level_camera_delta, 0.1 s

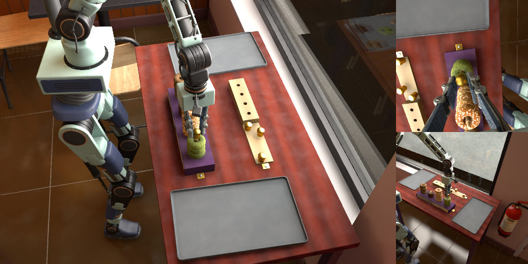R -16 956 814, 0 100 0, -95 0 -31, 25. Base. Camera 1113, -1 76 64, 100 1 0

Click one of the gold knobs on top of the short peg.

R500505500500500500475 B500500500
